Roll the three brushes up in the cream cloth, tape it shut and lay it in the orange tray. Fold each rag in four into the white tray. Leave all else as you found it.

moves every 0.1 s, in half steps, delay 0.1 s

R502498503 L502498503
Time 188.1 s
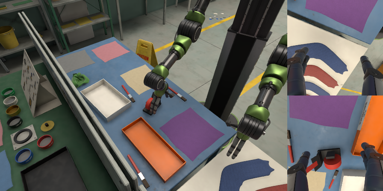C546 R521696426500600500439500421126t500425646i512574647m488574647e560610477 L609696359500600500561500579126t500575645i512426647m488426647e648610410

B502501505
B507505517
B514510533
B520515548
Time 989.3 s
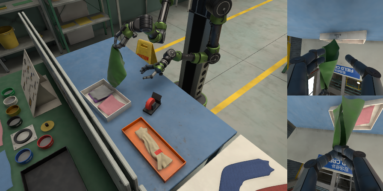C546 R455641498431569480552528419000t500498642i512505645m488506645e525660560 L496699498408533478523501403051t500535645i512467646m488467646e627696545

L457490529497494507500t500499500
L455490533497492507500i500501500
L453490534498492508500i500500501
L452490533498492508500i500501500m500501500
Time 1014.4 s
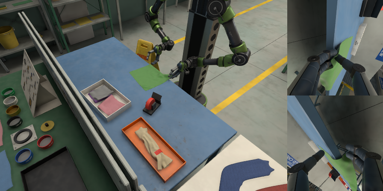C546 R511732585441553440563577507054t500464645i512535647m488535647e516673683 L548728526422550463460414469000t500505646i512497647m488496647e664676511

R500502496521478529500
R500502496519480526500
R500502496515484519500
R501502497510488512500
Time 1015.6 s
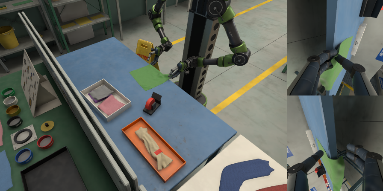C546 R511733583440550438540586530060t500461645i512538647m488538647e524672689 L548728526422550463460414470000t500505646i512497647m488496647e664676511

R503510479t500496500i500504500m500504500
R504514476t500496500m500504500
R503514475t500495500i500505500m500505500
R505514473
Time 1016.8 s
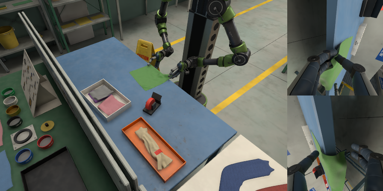C546 R512738568439549437540587530083t500449645i512549647m488549647e538681681 L548728526422550463460414469000t500505646i512497647m488496647e664676511

R489500464
R483500466
R481498470
R480496475t500503500i500498500m500498500
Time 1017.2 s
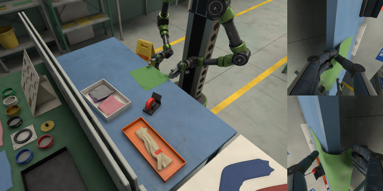C546 R510738562439549437540587530083t500449645i512549647m488550647e543684677 L548728526422550463460414469000t500505646i512497647m488496647e664676511

R484494482t500505500i500496500m500497500
R489492490t500503500i500497500
R496492498t500503500i500498500
R501490502t500508500i500494500m500493500
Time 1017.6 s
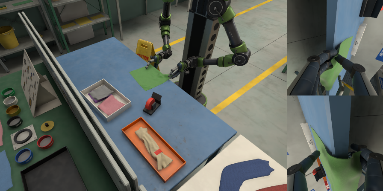C546 R508737559439549437540587530078t500453645i512547647m488548647e548685675 L548728526422550463460414469000t500505646i512497647m488496647e664676511

R505490504t500504500i500495500m500495500
R505490504t500505500i500495500m500495500
R509492506i500499500m500499500
R514492510t500507500i500496500m500496500
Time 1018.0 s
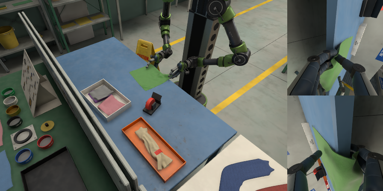C546 R508736559440549437540587530067t500458645i512542647m488542647e548685676 L548728526422550463460414469000t500505646i512497647m488496647e664676511

R520494516t500503500m500497500
R523494518t500503500
R524494520t500509498i500492499m500492499
R524494520t500505500i500495500m500495500
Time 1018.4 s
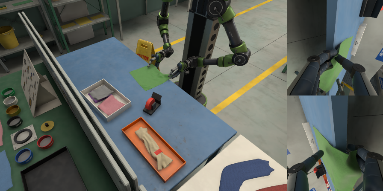C546 R511735562440549437540587530060t500462646i512539647m488540647e543684678 L548728526422550463460414469000t500505646i512497647m488496647e664676511

R523492518i500495500m500495500
R520490516t500501500i500499500
R516488514t500507499i500494499m500494499
R512488511t500505500i500495500m500495500
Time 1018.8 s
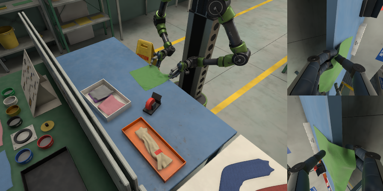C546 R515733565440549437540587530049t500468645i512534646m488534647e535682679 L548728526422550463460414469000t500505646i512497647m488496647e664676511

R508488509m500495500
R507488507t500503501i500496501m500496501
R508488509i500496500m500495500
R508488509t500504500i500495500m500495500
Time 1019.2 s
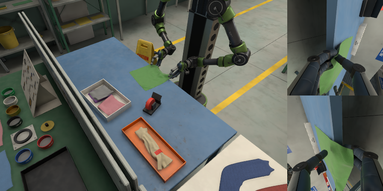C546 R517731567440549437540587530038t500473645i512528647m488528647e530681679 L548728526422550463460414469000t500505646i512497647m488496647e664676511

R508488509t500504500i500495500m500495500
R510488508i500495500m500495500
Rt500503500i500498500m500498500
R505494504t500508497i500494498m500494498
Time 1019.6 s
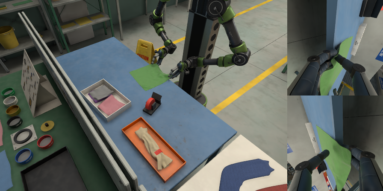C546 R518729568440549437540587530029t500477645i512523646m488523647e526680679 L548728526422550463460414469000t500505646i512497647m488496647e664676511

R502498503t500503499i500498499m500498499
Rt500499500i500499500m500499500
Rt500496502i500501501
Rm500501501
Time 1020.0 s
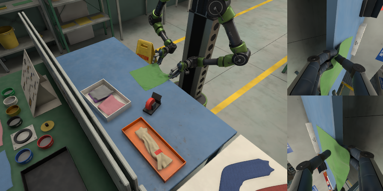C546 R519729569440549437540587530023t500480644i512520646m488520646e524680678 L548728526422550463460414469000t500505646i512497647m488496647e664676511

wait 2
Rt500501500
R503498501m500499500
Rt500502499i500499500
R506500501t500508498i500495499m500494499
R507500503t500504500i500496500m500495500
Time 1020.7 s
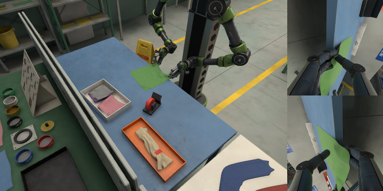C546 R519729569440549437540587530025t500479646i512521646m488520647e524680678 L548728526422550463460414469000t500505646i512497647m488496647e664676511

R508500505i500496500
R508500505502500499500t500502500i500498500m500498500
R508500505t500502500i500498500m500497500
R508500505t500504500i500496500m500495500
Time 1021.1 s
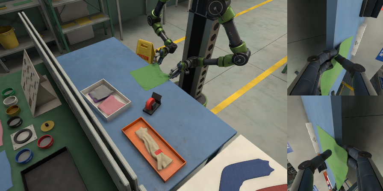C546 R520729569440549437540587530016t500483645i512517646m488516646e522680677 L548728526422550463460414469000t500505646i512497647m488496647e664676511

R507500503t500504500
R507500503t500504500i500496500m500495500
Rt500504500i500496500m500495500
Rt500504500i500496500m500495500
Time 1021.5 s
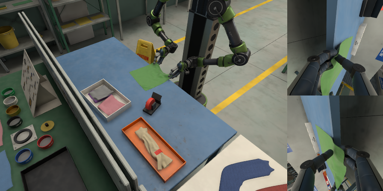C546 R521729570440550438540586530008t500487645i512513646m488512647e519680676 L548728526422550463460414469000t500505646i512497647m488496647e664676511

Rt500504500i500496500m500495500
R501498502t500504500i500496500m500495500
Rt500504500i500496500m500495500
Rt500505500i500495500m500494500
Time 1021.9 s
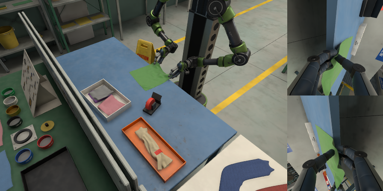C546 R521729570440550438540586530000t500491645i512509646m488507647e519680675 L548728526422550463460414469000t500505646i512497647m488496647e664676511

Rt500502499i500495500m500494499
Ri500494500
Ri500492499
Rt500505498i500496498m500495498
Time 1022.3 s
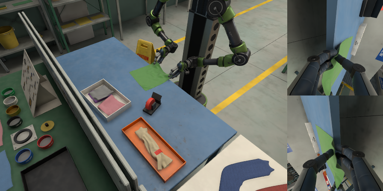C546 R521729570440550438540586530000t500489647i512507648m488504648e519680675 L548728526422550463460414469000t500505646i512497647m488496647e664676511

Rt500512495i500492496m500491496
Rt500519491i500488493m500486493
Rt500521489i500485492m500483491
hold
Rt500520490m500484492
Ri500486493
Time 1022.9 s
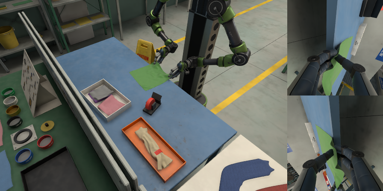C546 R521729570440550438540586530000t500491646i512506647m488503647e519680675 L548728526422550463460414469000t500505646i512497647m488496647e664676511

hold
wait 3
R500496500501500497500 L500496500
R497492499502500496500 L497492499502500496500
R493484497505500492500 L495486496504500491500
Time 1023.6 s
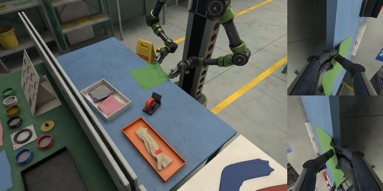C546 R521729570440550438540586530000t500491646i512506647m488503647e519680675 L548728526422550463460414469000t500505646i512497647m488496647e664676511

R492478495509500487500 L491478494508498486500
R489472493510502482500 L487472491511498484500
R484468494512502478500 L485468491513498480500
R479468490514502477500 L481468488515498479500
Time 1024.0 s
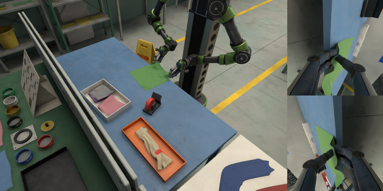C546 R520726569443555440545583533000t500491646i512506647m488503647e522678680 L547726525425555464455417467000t500505646i512497647m488496647e668675517

R478468488516502476500 L478468488517500478500
R474470486516502476500 L476470484517500478500
R473470484516502476500 L472470482518500477500
R470472483516502476500 L471472480517500478500
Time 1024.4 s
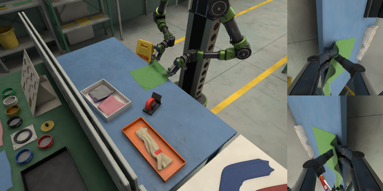C546 R516721568451569447558571540000t500491646i512505647m488503647e537677687 L544721523435569469444428458000t500505646i512497647m488496647e672676531

R469472482514502477500 L468470480518500479500
R469472482514500477500 L468474480518500479500
R468474483514500477500 L468474480518502477500
R467478481516500476500 L467478481518502477500
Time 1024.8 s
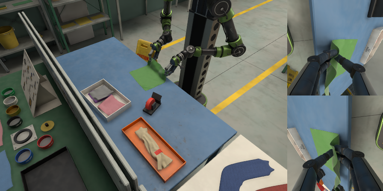C546 R512717565461580455567558545000t500491646i512505647m488503647e553680684 L539716520444580477436441451000t500505646i512497647m488497647e667680545

R467482481516502476500 L468480483518502477500
R469484482516500476500 L468486483518502477500
R469486482516500476500 L469488482518502477500
R469488482516500476500 L469490482517502475500
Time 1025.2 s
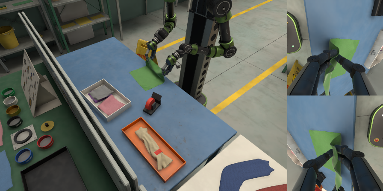C546 R506714562472589463575544549000t500491646i512505647m488503647e562686672 L534713516456589486429456445000t500505646i512497647m488497647e654688550

R469488482517500475500 L469490482517500475500
R470490483517500475500 L469490482517500475500
R470492483517500475500 L469490482518500477500
R470494483516502476500 L471492480518500477500
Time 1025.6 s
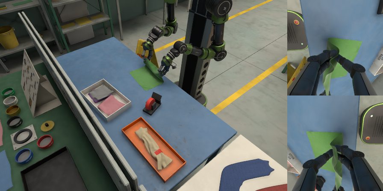C546 R502712559484594470580530552000t500491646i512505647m488503647e562692656 L529712514467594495424470442000t500505646i512497647m488497647e637693549

R469494482516502476500 L471494480517500478500
R468496483516502476500 L468498480517500478500
R468498483516500476500 L468500480517500478500
R468502483516500476500 L468502480518500477500
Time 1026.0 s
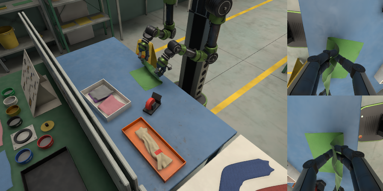C546 R496711556499598481584511554000t500491646i512505646m488503647e555696640 L524711510482598506421489440000t500505646i512497647m488497647e620696545

R468504483514502474500 L468504480517500475500
R468506483514502474500 L468506480518500477500
R468508483516502476500 L468508480517500478500
R468510483516502476500 L468510480517500478500
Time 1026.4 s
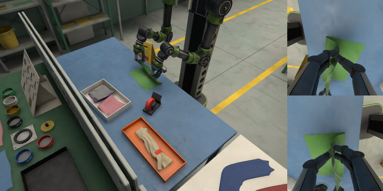C546 R491712553512599488584496554000t500491646i512505646m488503647e546696627 L519712507494599516420505440000t500505646i512497647m488497647e605696538

R467512481516502476500 L467512478517500478500
R467514481516502476500 L467514478517500478500
R467518481516502476500 L467518478517500478500
R465522482514502477500 L467522478517500478500
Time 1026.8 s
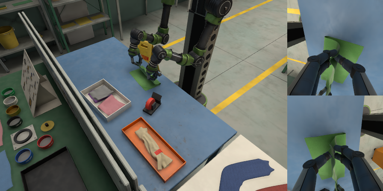C546 R485714550528596499583476551000t500491646i512505646m488503647e536695617 L513714503509596527423524441000t500505646i512497647m488497647e592693532

R465526482514502477500 L467526478515498479500
R466530484513502480500 L467528478514498481500
R468530483512502481500 L468530480513500483500
R472530485509502485500 L472530482512500485500
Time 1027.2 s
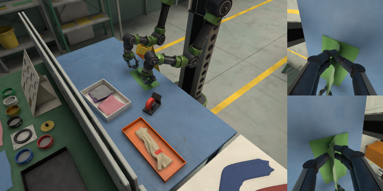C546 R479719546541591506579461547000t500491646i512505646m488503647e527691609 L507719499521591536427539444000t500505646i512497647m488497647e582689526

R475526487508504486500 L476528484509500487500
R483520492 L484520489506498491500
R490514495503502493500 L489512493504500495500
R496508498 L495506496
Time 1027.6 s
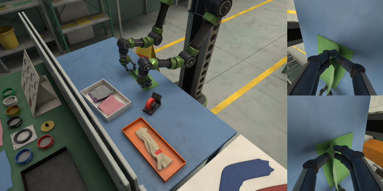C546 R475724544550586510576451544000t500491646i512505646m488503647e521688604 L503724496528586542431549447000t500505646i512497647m488497647e574685522

hold
hold
hold
hold
hold
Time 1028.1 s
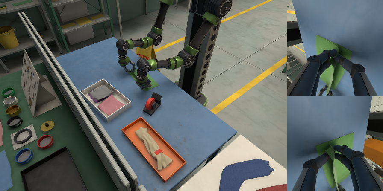C546 R474725543551585511575450543000t500491646i512505646m488503647e520688603 L502725496529586543431550447000t500505646i512497647m488497647e573684521

L503498501
R503498501 L504498502
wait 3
R501498502
Lt500482490m500514493
R501496502t500514493i500491496m500491495 Lt500488493i500509495m500509495
Rt500506497i500499498m500500498 L503496501t500496497i500502498m500502498
R501496502t500495499i500509500m500511499 Lt500509500i500490500m500490500
